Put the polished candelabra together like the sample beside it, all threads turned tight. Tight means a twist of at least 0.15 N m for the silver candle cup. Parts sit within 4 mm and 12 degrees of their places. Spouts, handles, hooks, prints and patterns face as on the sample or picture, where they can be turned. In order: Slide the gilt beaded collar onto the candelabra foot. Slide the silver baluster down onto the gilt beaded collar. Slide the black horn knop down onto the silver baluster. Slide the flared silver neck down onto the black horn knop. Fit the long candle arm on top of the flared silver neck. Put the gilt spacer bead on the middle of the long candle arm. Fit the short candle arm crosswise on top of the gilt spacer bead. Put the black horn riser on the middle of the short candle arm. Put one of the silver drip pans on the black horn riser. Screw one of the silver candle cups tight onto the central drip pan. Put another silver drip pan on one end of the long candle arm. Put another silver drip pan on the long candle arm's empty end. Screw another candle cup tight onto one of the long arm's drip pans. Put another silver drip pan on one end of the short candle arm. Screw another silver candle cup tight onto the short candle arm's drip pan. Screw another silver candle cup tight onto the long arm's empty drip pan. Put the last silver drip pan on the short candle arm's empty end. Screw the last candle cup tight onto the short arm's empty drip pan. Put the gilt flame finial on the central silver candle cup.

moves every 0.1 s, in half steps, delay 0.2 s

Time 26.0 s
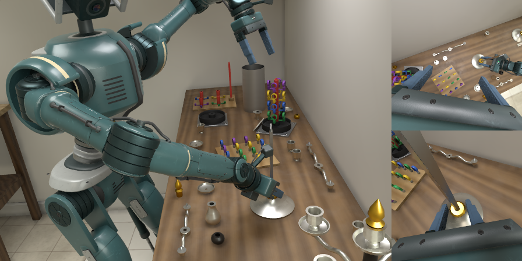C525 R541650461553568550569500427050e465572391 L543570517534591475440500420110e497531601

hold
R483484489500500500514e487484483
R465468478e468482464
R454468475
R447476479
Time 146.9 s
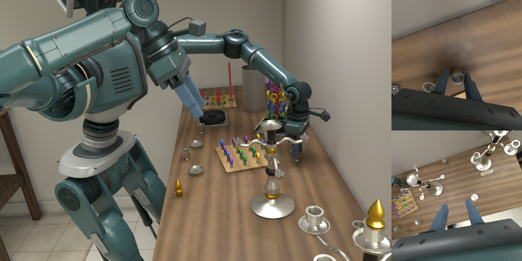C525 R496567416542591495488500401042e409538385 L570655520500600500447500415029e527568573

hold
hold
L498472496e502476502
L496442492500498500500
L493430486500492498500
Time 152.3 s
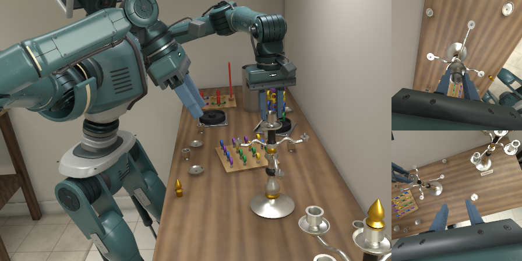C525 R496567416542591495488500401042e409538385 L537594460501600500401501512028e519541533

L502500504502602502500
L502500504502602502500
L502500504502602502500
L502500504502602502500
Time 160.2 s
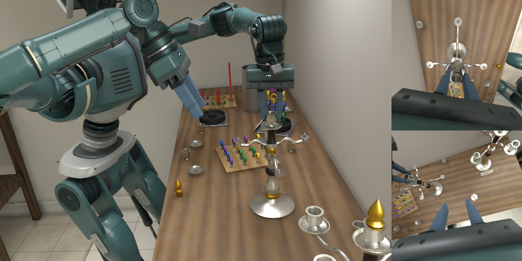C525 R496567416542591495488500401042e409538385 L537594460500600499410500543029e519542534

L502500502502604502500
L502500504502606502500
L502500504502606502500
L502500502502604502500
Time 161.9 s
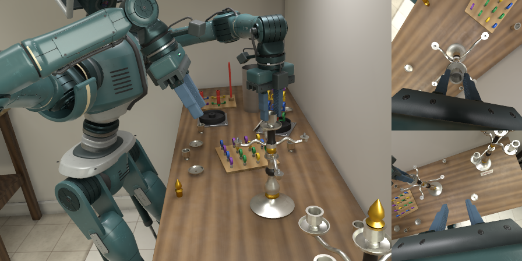C525 R496567416542591495488500401042e409538385 L538594460500600500587500549040e520546533

L498500500500476500500
L500500500500432500500
L500500500500404498500e498488502
L500500500498396498500
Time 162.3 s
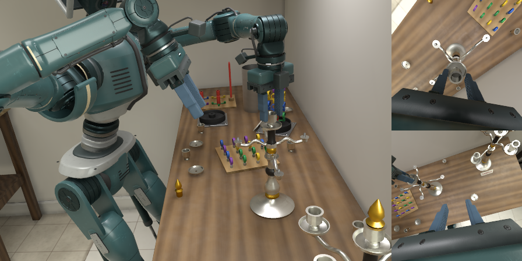C525 R496567416542591495488500401042e409538385 L538594460500600501573500568040e520546533

L500500500498394498500
L500500500500394500500
L500498500500396500500
L500500500500396500500
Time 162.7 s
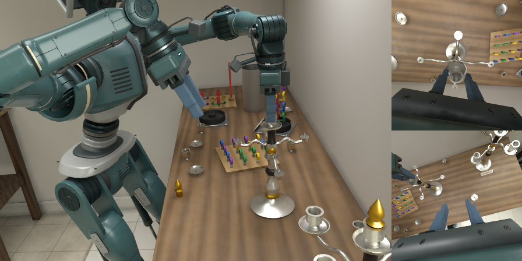C525 R496567416542591495488500401042e409538385 L538594460500600500501500600040e520544533

L500500500500394498500
L500500500500394498500
L498500500498394500500
L500500500498394500500
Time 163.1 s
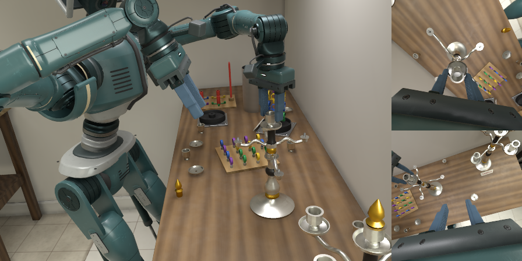C525 R496567416542591495488500401042e409538385 L538594460500600500429500570040e519543533

L500500500500394498500e496486498
L500500500500396498500
L500500500500394500500
L500500500500394500500
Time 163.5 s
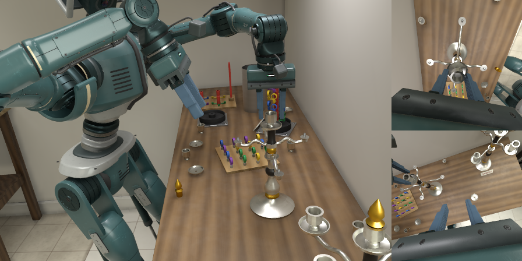C525 R496568416542591495488500401042e409538385 L538594460500600500400500497040e519541533

L500500500500394498500
L500500498500396498500
L500500500500396500500
L500500500500394500500
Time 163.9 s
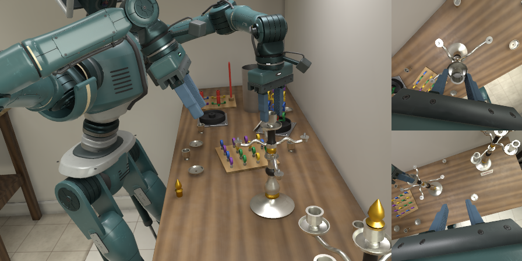C525 R496567416542591495488500401042e409538385 L538594460500600500433500426040e518539533

L500500500500394498500
L500500500500394498500e494484498
L498498500498394500500
L500498500500394500500
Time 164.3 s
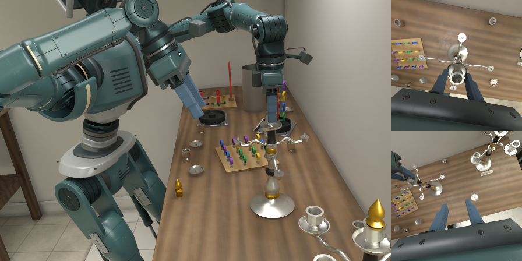C525 R496567416542591495488500401042e409538385 L538594460500600500508500400040e517537533

L500500500500394500500
L500500500500396498500
L500500502500396498500
L500500500500394500500
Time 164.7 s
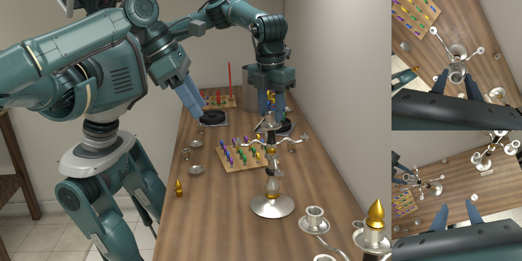C525 R496567416542591495488500401042e409538385 L538594460500600500578500437040e516534533

L500500500500418500500
L500500500500462500500
hold
hold
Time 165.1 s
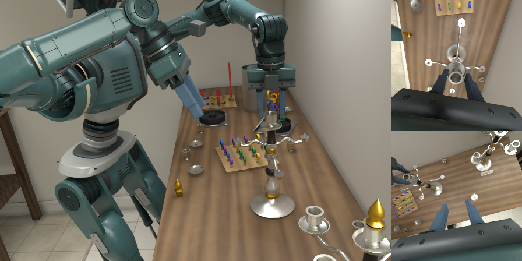C525 R496567416542591495488500401042e409538385 L538594460500600500599500489040e515533532

L500500500500500500461
hold
hold
hold
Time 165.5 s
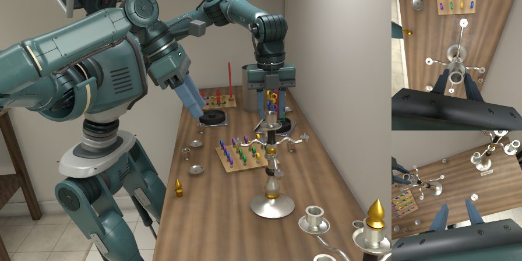C525 R496567416542591495488500401042e409538385 L537594460500600500599500489030e515533532

hold
hold
L502500500500508500500
L502500500500546500500
L502500500500584500500
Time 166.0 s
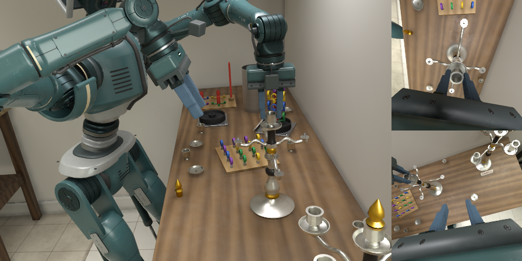C525 R496567416542591495488500401042e409538385 L537594460500600500599500487029e515533532

L502500500500602500500
L502500500500606500500
L502500500500606502500
L502500500500606502500
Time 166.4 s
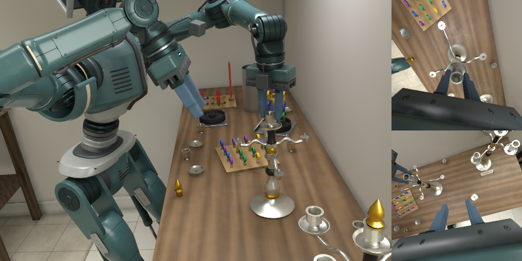C525 R496567416542591495488500401042e409538385 L538594460500600500566500425029e517535533

L500500500502606500500e502506498
L500500500502606500500
L500500502502606502500
L500500502502604502500
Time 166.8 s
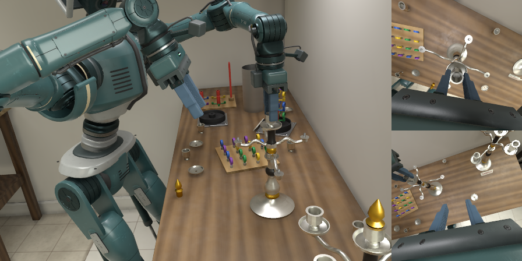C525 R496567416542591495488500401042e409538385 L538594460500600500491500400029e518537533

L500500502502606500500
L502500502500606500500
L502500502502604500500
L502500502502604500500
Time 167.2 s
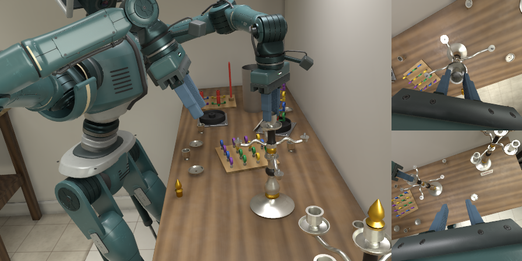C525 R496567416542591495488500401042e409538385 L538594460500600500422500438029e518540533

L502500502500606500500
L502500502500606502500
L502500502502606502500
L502500502502606502500
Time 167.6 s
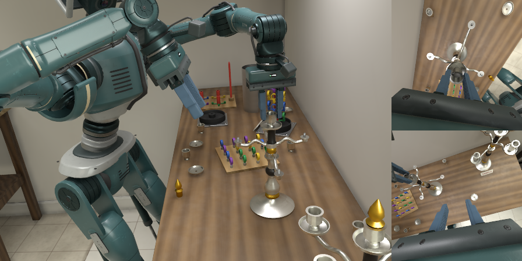C525 R496567416542591495488500401042e409538385 L537594460500600500401500513029e519542533

L502500502500606502500
L502500502500606502500
L502500502502604502500
L502500502502604502500
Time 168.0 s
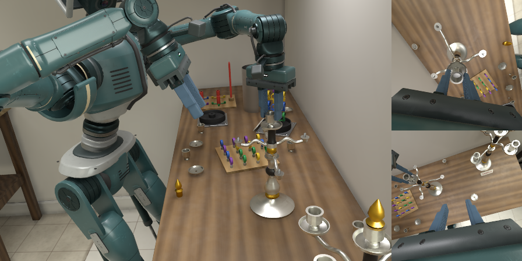C525 R496567416542591495488500401042e409538385 L537594460500600499442501581029e520544534

L502500502502606502500
L502500502502606500500
L502500502502604500500
L504500502502604500500e498496496
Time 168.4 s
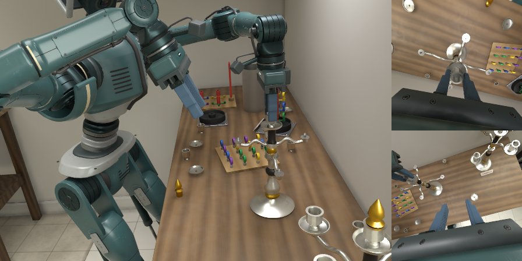C525 R496567416542591495488500401042e409538385 L537594460500600499518501598029e520545534

L504500502502606500500
L504500500502598500500
L504500500502560498500
hold
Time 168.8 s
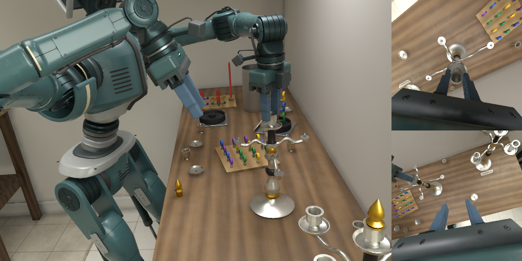C525 R496567416542591495488500401042e409538385 L537594460499600500582501557029e520546533

L504500500500504498500
hold
hold
L504500500500498498511
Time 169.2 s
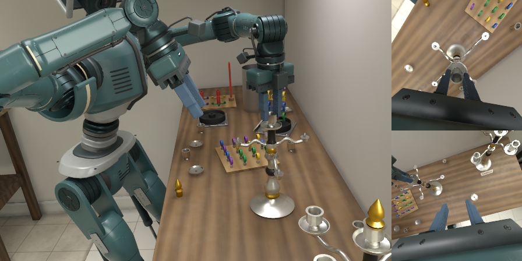C525 R496567416542591495488500401042e409538385 L537594460499600500588501548029e520546533

hold
hold
hold
L498498500500492500500
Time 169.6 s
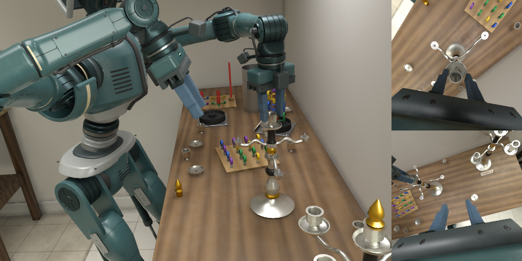C525 R496567416542591495488500401042e409538385 L538594460500600500587500549040e520546534

L498500500500454500500
L500500500500416500500
L500500500500398500500
L500500500500394498500
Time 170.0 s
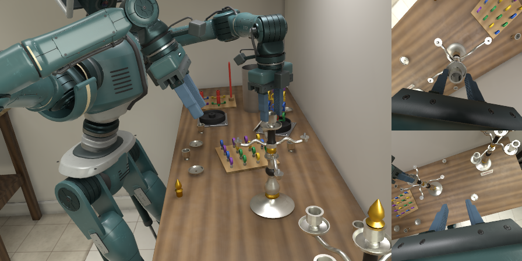C525 R496567416542591495488500401042e409538385 L538594460500600500566500575040e520545533

L500500500500394498500
L500500498500396500500
L500500498500394500500
L500500500500394498500
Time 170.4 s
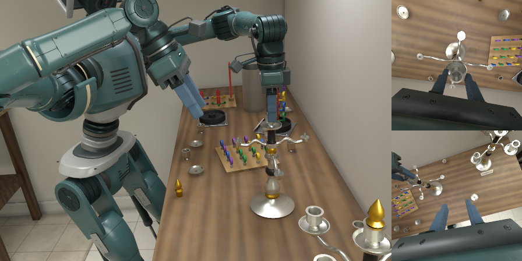C525 R496567416542591495488500401042e409538385 L538594460500600500492500600040e520544533

L500500500500394498500
L500500500498396500500
L500500500498394500500e498486502
L500500502500394498500
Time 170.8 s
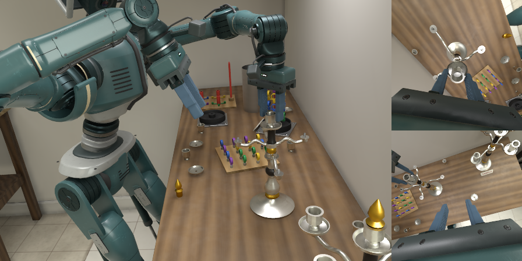C525 R496567416542591495488500401042e409538385 L538594460500600500422500563040e519543533

L498498500500396498500
L498500500500396500500
L500500500500394500500
L502500500500394498500
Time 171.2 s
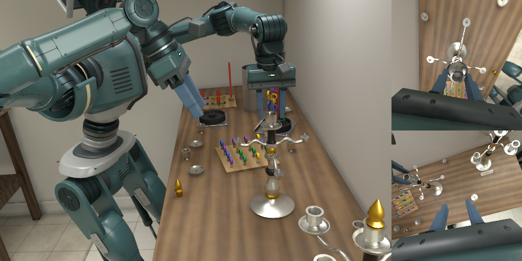C525 R496567416542591495488500401042e409538385 L538594460500600500401500487040e519541533

L500500498500394498500
L498500500500394500500
L500500500500394500500
L500500500500394498500
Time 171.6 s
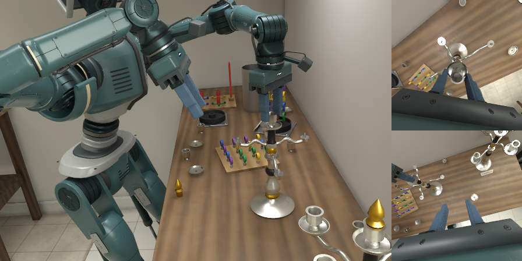C525 R496567416542591495488500401042e409538385 L538594460500600500441500419040e518539533

L500500500500396498500
L500500500500394498500
L500500500500394500500
L500500500498396500500e494482498
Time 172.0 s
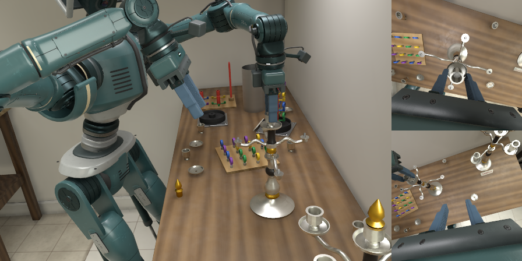C525 R496567416542591495488500401042e409538385 L538594460500600500518500402040e517537533

L500500500500396498500
L500498500500394498500
L500500500500394500500
L500500500500402500500
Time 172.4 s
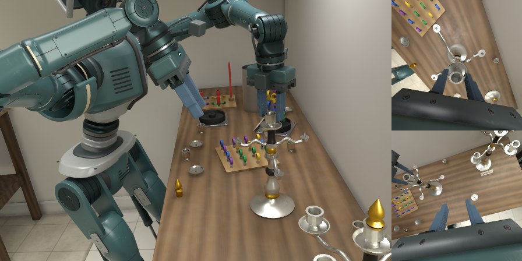C525 R496567416542591495488500401042e409538385 L538594460500600500584500445040e516534532

L500500500500440500500
L498500500500478500500
L500500500
hold
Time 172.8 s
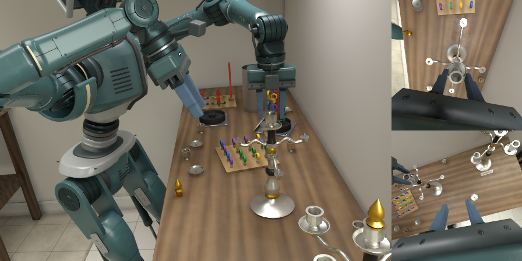C525 R496567416542591495488500401042e409538385 L538594460500600500599500490040e515532532

L500500500500502500460
hold
hold
hold
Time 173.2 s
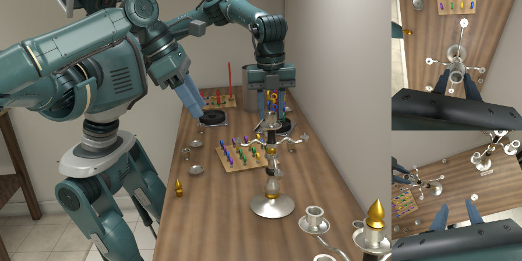C525 R496567416542591495488500401042e409538385 L537594460500600500599500489030e515532532

hold
hold
L502500500500506500500
L502500500500544500500
L502500500500584500500
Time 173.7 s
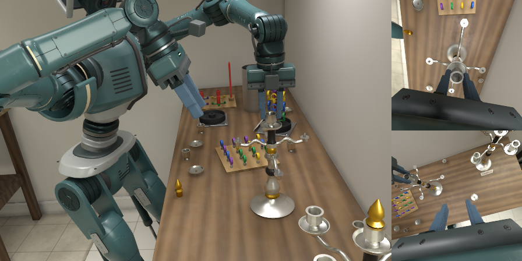C525 R496567416542591495488500401042e409538385 L537594460500600500599500488029e515532532

L502500500500600500500
L502500500500602502500
L502502500500604502500
L502502500500604502500
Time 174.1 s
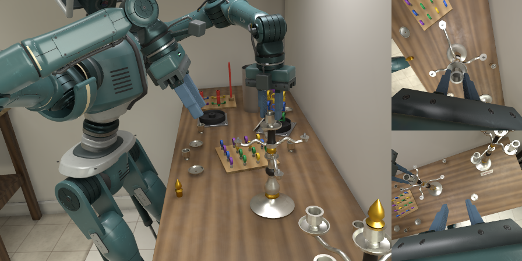C525 R496567416542591495488500401042e409538385 L538594460500600500568500427029e516535532

L502502502500602502500
L502502502502602502500
L502502500502604500500
L502502500502604500500
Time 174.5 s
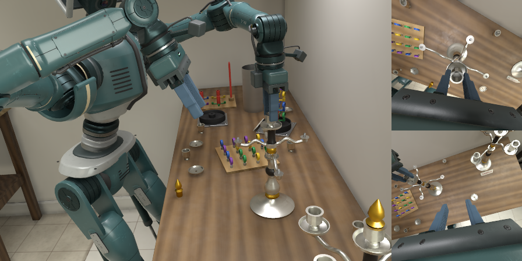C525 R496567416542591495488500401042e409538385 L537594460500600500496500400029e518538533

L502502502502604500500
L502504502502602500500
L502504502502602500500
L502504502502602500500
